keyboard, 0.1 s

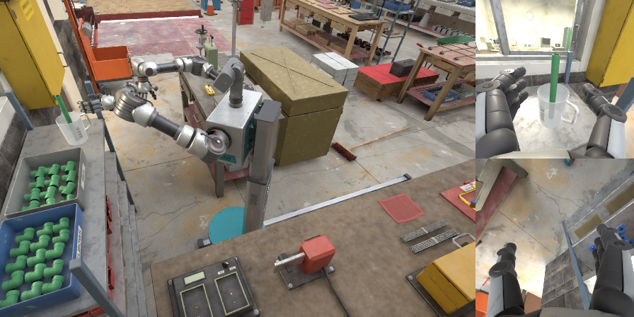R -524 842 1435, 0 100 0, -32 0 -95, 126, tips 0 -75 145, 23 74 147, 0 74 147, -23 74 147. L -752 706 1198, -100 0 -4, -4 0 100, 92, tips 0 56 145, 23 -54 147, 0 -54 147, -23 -54 147. Base. Camera 1143, 3 67 75, 100 -4 0

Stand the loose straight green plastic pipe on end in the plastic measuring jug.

L> d1 r1
